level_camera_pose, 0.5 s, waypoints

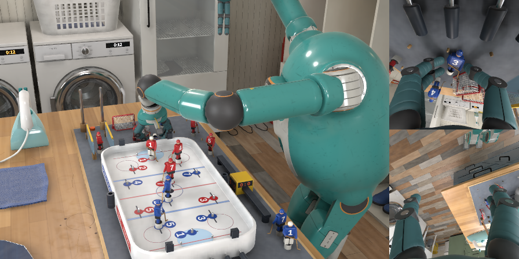R 102 405 1718, -1 100 0, 2 0 -100, 126, tips 0 -75 146, 12 74 147, -12 74 147. L -122 688 1387, -1 90 44, -95 13 -27, 36, tips 0 27 145, 12 -26 147, -12 -26 146. Base. Camera 718, 0 43 90, 100 -1 0
R526601680499600500502500400126t500500500i500500500m500500500 L470672597499590544405513473036t500500500i500500500m500500500 B500500500

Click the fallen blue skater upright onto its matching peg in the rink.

L470673597500590544405513473012t500487500i500510500m500513500
